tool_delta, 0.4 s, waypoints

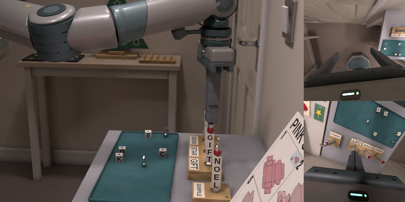R 137 323 930, 0 100 0, -14 0 99, 3. L 81 154 1449, 0 100 0, 9 0 -100, 128. Camera 468, 0 29 96, 100 0 0

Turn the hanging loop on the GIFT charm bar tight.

R500500500500500524497 L500500500500500500500
